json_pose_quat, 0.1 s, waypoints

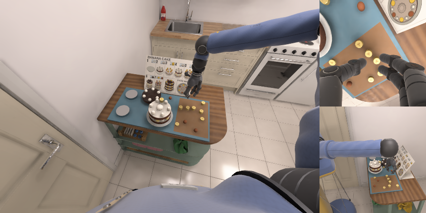R 731 -328 978, 0 0 -100, 49 -87 0, 27, tips 0 -26 176, 15 24 178, -15 24 178. Base. Head -8 51. Camera 133 -18 1636, 62 -8 -78, -14 -99 0
{"arm": {"position": [0.731, -0.328, 0.978], "rotation": [0.001, -0.967, -0.255, 0.002], "gripper": 0.027, "thumb": [0.000, -0.026, 0.176], "index": [0.015, 0.024, 0.178], "middle": [-0.015, 0.024, 0.178]}, "base": [0.000, 0.000, 0.000], "head": [-0.138, 0.891]}

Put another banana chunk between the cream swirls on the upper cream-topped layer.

{"arm": {"position": [0.734, -0.378, 0.955], "rotation": [-0.002, -0.982, -0.187, 0.004], "gripper": 0.028, "thumb": [0.000, -0.025, 0.176]}, "base": [0.000, -0.001, 0.000], "head": [-0.132, 0.891]}
